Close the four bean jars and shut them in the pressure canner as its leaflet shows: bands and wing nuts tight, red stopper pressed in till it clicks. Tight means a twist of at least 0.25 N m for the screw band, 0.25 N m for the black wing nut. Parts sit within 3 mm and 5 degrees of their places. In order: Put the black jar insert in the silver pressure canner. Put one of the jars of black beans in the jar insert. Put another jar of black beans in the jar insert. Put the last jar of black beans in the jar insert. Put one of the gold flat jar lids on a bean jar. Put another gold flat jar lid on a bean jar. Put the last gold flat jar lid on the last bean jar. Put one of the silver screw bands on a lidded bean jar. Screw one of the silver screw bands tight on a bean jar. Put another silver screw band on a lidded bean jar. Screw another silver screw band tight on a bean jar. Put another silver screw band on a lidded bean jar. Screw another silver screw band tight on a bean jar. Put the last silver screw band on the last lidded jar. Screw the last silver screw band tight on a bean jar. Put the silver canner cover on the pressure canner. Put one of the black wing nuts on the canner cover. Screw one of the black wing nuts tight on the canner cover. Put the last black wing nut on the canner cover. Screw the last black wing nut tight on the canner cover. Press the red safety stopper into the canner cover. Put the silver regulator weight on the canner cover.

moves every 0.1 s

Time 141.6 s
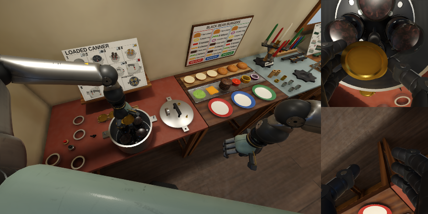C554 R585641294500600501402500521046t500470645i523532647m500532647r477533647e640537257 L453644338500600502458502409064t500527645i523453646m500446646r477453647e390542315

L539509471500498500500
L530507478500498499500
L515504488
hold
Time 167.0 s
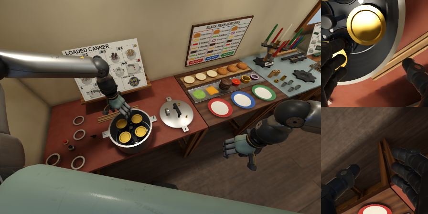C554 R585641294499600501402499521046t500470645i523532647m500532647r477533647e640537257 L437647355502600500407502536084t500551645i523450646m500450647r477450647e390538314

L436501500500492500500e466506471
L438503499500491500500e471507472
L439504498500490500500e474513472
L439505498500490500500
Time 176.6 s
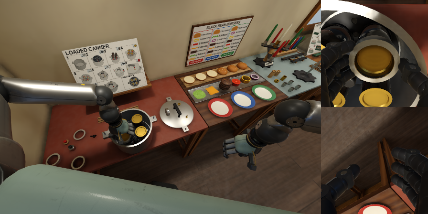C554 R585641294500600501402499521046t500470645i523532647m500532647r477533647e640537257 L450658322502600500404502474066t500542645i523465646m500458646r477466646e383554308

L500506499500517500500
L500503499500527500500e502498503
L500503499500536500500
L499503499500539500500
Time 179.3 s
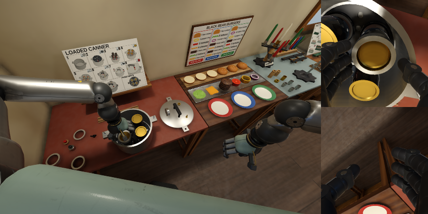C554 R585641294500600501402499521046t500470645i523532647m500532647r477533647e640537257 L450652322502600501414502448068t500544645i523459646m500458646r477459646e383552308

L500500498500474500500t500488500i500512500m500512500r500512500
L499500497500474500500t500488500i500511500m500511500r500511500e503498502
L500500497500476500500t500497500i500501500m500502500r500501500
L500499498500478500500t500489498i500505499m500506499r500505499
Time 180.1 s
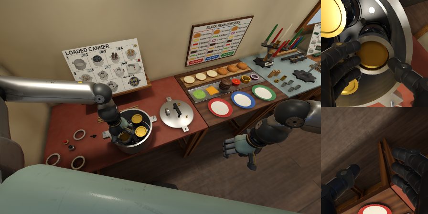C554 R585641294500600501402499521046t500470645i523532647m500532647r477533647e640537257 L450652321501600502451502413036t500527644i523473646m500473646r477473646e383552308

Lt500497499i500501500m500502500r500501500
Lt500503501i500499501m500499501r500499501
L499502498
L499506498
L498508499500512500500
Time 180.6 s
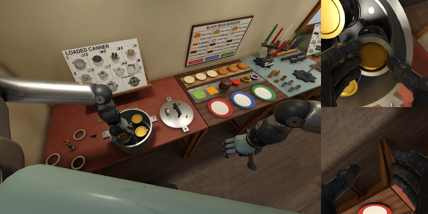C554 R585641294500600501402499521046t500470645i523532647m500532647r477533647e640537257 L450654321501600502450502413037t500528644i523473647m500473647r477473647e383553308

L498506499500534500500
L497507499500549500500t500501501
L497507500500554500500e501499501
L498507500500555500500e503497503
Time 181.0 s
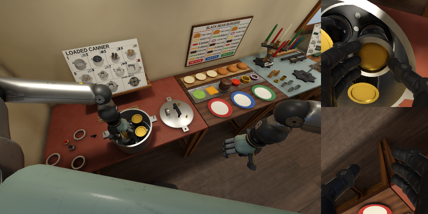C553 R585642294500600501402499521046t500470645i523532647m500532647r477533647e640538257 L449654322501600501413502451038t500528644i523473646m500473647r477473646e382552309

L499507500500555500500
L499507500499555499500t500501501
L500507500499554499500t500501501
L500507500500555499500e505498504
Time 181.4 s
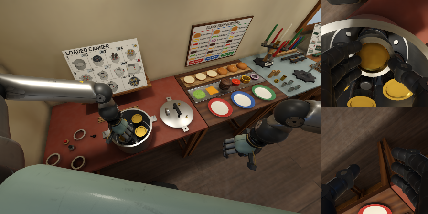C553 R585641294500600501402499521046t500470645i523532647m500532647r477533647e640537257 L449654323501600500408501539038t500529644i523474646m500473647r477474646e383551310

L501507500500555499500i500498501e506497505
L501507499499555499500e504499504
L502507499499555499500e506499505
L502507498499555499500i500497501r500498501e507499505
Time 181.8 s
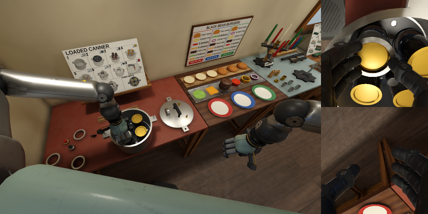C553 R585641294500600501402499521046t500470645i523532647m500532647r477533647e640537257 L449654324500600500467500594039t500529645i523474646m500473647r477474646e386548312

L502507498498554499500t500500502e508498506
L503507497498555499500
L502507496499555499500i500497501r500498501
L501508495499555500500
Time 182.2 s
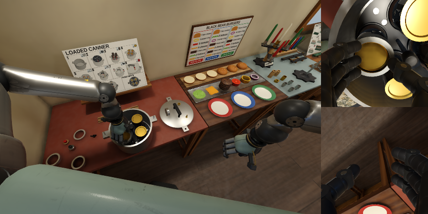C554 R585641294500600501402499521046t500470645i523532647m500532647r477533647e640537257 L450654324500600500546500589037t500528645i523473647m500473647r477473647e387546313

L500508495498554501500t500502501
L500508494498555501500e509497508
L499508494498555501500i500498500e508497507
L498508494498555501500t500503501e506500505
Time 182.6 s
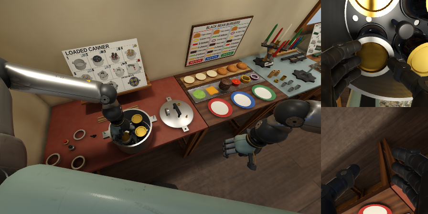C554 R585641294500600501402499521046t500470645i523532647m500532647r477533647e640537257 L451655323499600501593500536037t500528645i523473647m500473647r477473647e389544315

L497508494498555501500e501507502
L497508494499554501500e500508501
L496508494499555501500t500503501i500499500
L495508495499554502500
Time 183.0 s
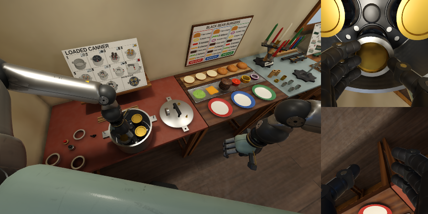C554 R585641294499600501402499521046t500470645i523532647m500532647r477533647e640537257 L451654322500600502590501457037t500528645i523472647m500473647r477473647e388544314

L495508495500555502500t500504501i500499500
L496504496500542501500i500499500
L497498498500520501500i500501500
L498496499500496501500e504496503
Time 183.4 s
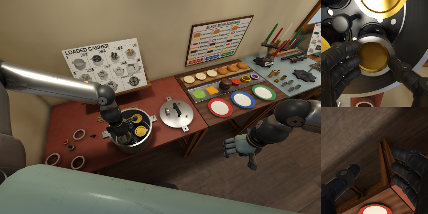C554 R585641294500600501402499521046t500470645i523532647m500532647r477533647e640537257 L450654321500600501542501409039t500530645i523471647m500473647r477472647e388543314

Re499500502 L500496500500474501500t500501500r500501500e504497503
L501498500500461501500t500499499e504501503
L502499500501457500500t500498499
L502499500501458500500
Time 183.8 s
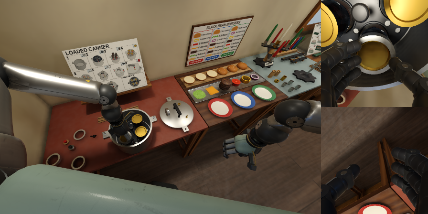C554 R585641294500600501402499521046t500470645i523532647m500532647r477533647e640538257 L451654322499600501581502441039t500530645i523473647m500473647r477473647e389544314

L500500500500457500500
L499502500500467500500
L498507499500484500500e502502502
L499510498e504502503
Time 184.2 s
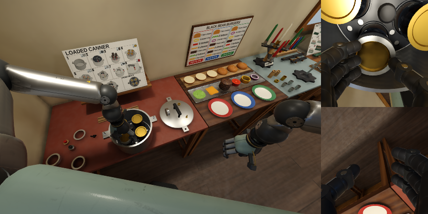C554 R585641294500600501402499521046t500470645i523532647m500532647r477533647e640538257 L451655322498600500599502483039t500530645i523473646m500473647r477473647e389546314

L499511498t500499500e502505502
L498513497e501508500
Le499509499
Lt500498500m500501500
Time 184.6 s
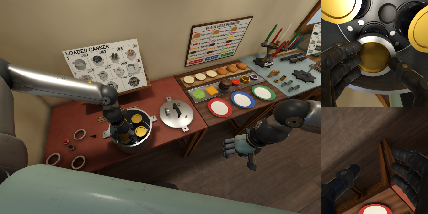C553 R585642294499600501402499521046t500470645i523532647m500532647r477533647e640538258 L451656323498600501599502483039t500529645i523472646m500473647r477472646e389546315

Lt500495499i500502500m500503499r500503500
Lt500494499i500503500
L497514497499508500500m500503499
L497517496499521500500t500493499r500504500
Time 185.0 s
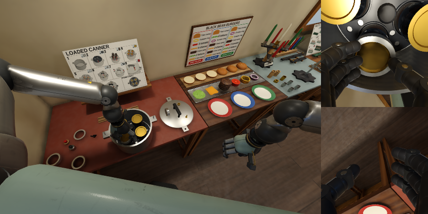C553 R585642294499600501402499521046t500470645i523532647m500532647r477533647e640538258 L451656323498600501598502479036t500529644i523472645m500475646r477472646e389547315

L496518496499529499500t500492499i500504500m500502500
L495518496499532499500t500492499
L495518496499533500500t500491499i500505501m500502500r500506501e502504503
L495518496499533500500
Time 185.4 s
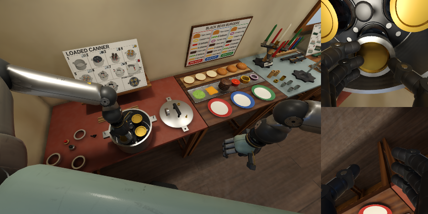C553 R585642295499600501402499521046t500470645i523532647m500532647r477533647e639538259 L451656323499600502579502438034t500528644i523471645m500477646r477471645e389545316

L495517496499533500500
L494518496499533500500
L494518496498526500500
L495518496498514500500
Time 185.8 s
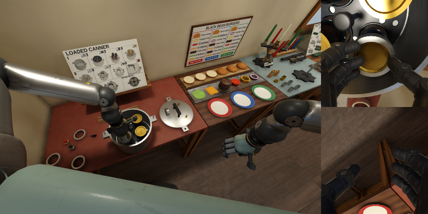C553 R585642295499600501402499521046t500470645i523532647m500532647r477533647e639538258 L450656322499600503545503411033t500528644i523471645m500478646r477471645e388544315

Lt500492499m500499500r500505500
Lt500493499
L498501501500500500500
hold
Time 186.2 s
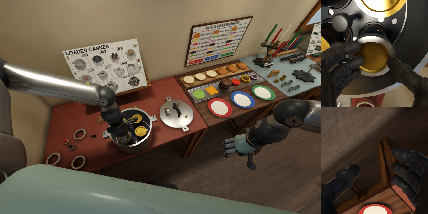C553 R585642295499600501402499521046t500470645i523532647m500532647r477533647e640538258 L450655322499600503543503410032t500527644i523472646m500477646r477474645e389544315

hold
hold
hold
L498482499500499500500i500501500
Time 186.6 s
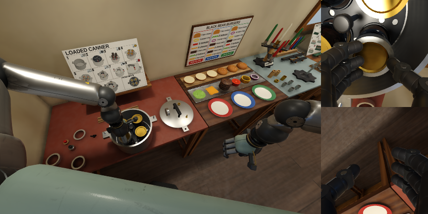C554 R585641294500600501402499521046t500470645i523532647m500532647r477533647e640538257 L451655322499600503543503410032t500527644i523475646m500477646r477476645e389544314

L498466500500494500500t500502501i500495501m500493501r500494502
R499500499 L497470501500481500500t500518502i500483501m500481502r500482502
L495483501499467500500t500528502i500475501m500475501r500475501
L494492501499461500500t500525501i500479500m500478500r500479500e499495498
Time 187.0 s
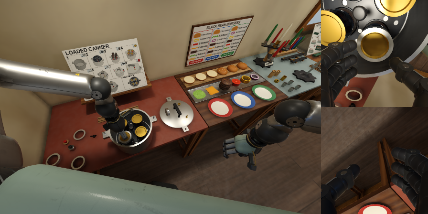C554 R585641294500600501402499521046t500470645i523532647m500532647r477533647e640538257 L449644322499600502567502425056t500536646i523462647m500463648r477462647e385539311

L494497502500459501500t500516499r500487499
L494500502500459501500t500508499
L494500502500459500500
L493499502500460500500
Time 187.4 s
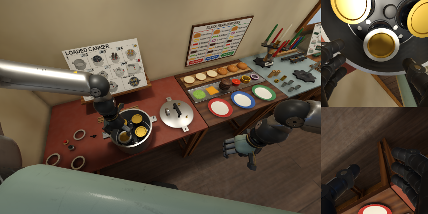C554 R585641294500600501402499521046t500470645i523532647m500532647r477533647e640538257 L447643323498600501598502479084t500551645i523450647m500450647r477450647e384539309

L493499501500460500500
L494499501501460500500e497501497
L494499502501459500500e497499497
L494499502500459500500
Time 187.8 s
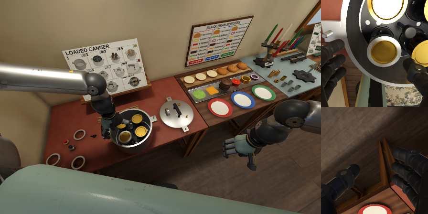C554 R585642294500600501402499521046t500470645i523532647m500532647r477533647e640538257 L444643324498600500595502532084t500552645i523450647m500450647r477450647e382540307

L494500502500460500500
L494499502500459500500
L494499502500459500500
L494499501500459500500
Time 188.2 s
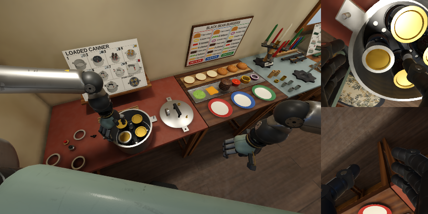C554 R585642294500600501402499521046t500470645i523532647m500532647r477533647e640538257 L441643326499600498552502586084t500552645i523450647m500450647r477450647e379542305

L494499501501459500500e496501495
L494499502501460500500e497498496
L494499502500460500500
L494499502500459500500
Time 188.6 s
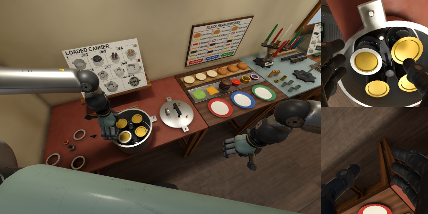C554 R585641294500600501402499521046t500470645i523532647m500532647r477533647e640538257 L439643327500600498492502600085t500552645i523450647m500450647r477450647e377541302

L494499501500459500500
L494499501501460501500
L493499502501460501500
L494498502500459500500e497500496
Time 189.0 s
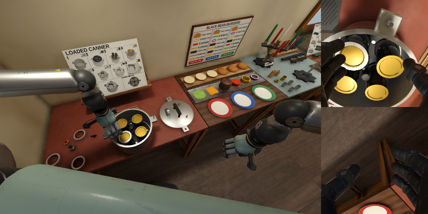C554 R585641294500600501402500521046t500470645i523532647m500532647r477533647e640538257 L437642328500600499441501581085t500552645i523450647m500450647r477450647e375543300

L494499501500459500500e498498497
L494499501500460500500
L494499502500460500500
L494498502500459501500
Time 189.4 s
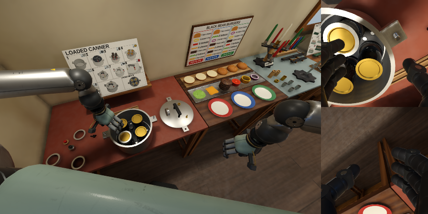C554 R585641294500600501402499521046t500470645i523532647m500532647r477533647e640538257 L433642329501600500403501524085t500552645i523450647m500450647r477450647e373543297

L494499501500459501500
L494499501501459500500
Re499501501 L494499501501460500500e498499498
L494498502500459501500
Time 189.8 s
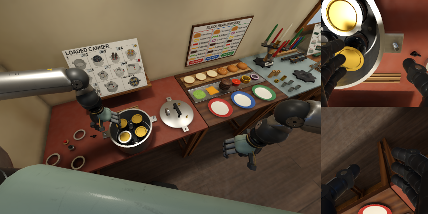C554 R585641294500600501402500521046t500470645i523532647m500532647r477533647e640538257 L431642330501600500407501462085t500552645i523450647m500450647r477450647e371544296

L495498502500460500500
L495499502500459500500
L494499501500460501500
L495499501500467500500
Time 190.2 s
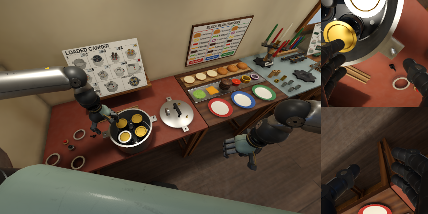C554 R585641294500600501402499521046t500470645i523532647m500532647r477533647e640538257 L428641331500600500446500416085t500552645i523450647m500450647r477450647e371544295

L496499500500476500500
L498499500500486500500
hold
hold
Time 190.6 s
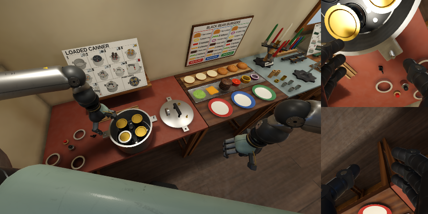C554 R585641294500600501402500521046t500470645i523532647m500532647r477533647e640538257 L427641332500600500467500405085t500552645i523450647m500450647r477450647e370545294

hold
B502497503
B506490513
B512480526
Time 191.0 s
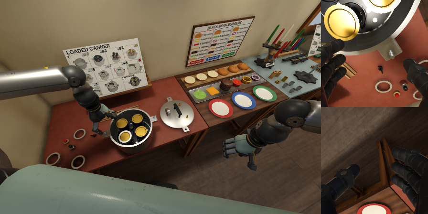C554 R586641294500600501402500521046t500470645i523532647m500532647r477533647e642538259 L428641332500600500467500406085t500552645i523450647m500450647r477450647e371545294

B519470539
L504499500 B526461551
B531455560
B534451565
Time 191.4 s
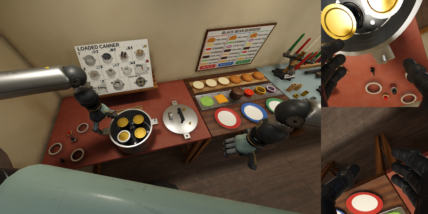C553 R586641295500600501402500521046t500470645i523532647m500532647r477533647e643538262 L428641333500600500467500406085t500552645i523450647m500450647r477450647e373545293

B536449568
B536449569
B534451567
B531454562
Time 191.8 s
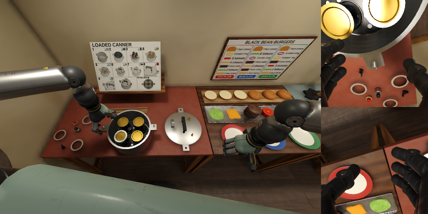C554 R585641294499600500402499521046t500470645i523532647m500532647r477533647e640538257 L427641332500600500467500406085t500552645i523450647m500450647r477450647e370545294

B527460554
B522468543
B515477530
B508487517
